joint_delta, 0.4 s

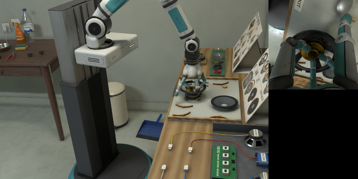R joints -17 42 112 0 26 29, 517 141 54, 0 0 -100, 98 -21 0, 31, tips 0 -24 132, 103 -33 138, 13 18 133, -14 19 133, -104 -33 137. Torso joints 748. Base. Camera 1082 -1312 863, -48 75 -45, 86 50 -9

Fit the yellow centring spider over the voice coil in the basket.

R500500501500498500501t500499500i501500500m500501500r500501500l500500500 B500500500
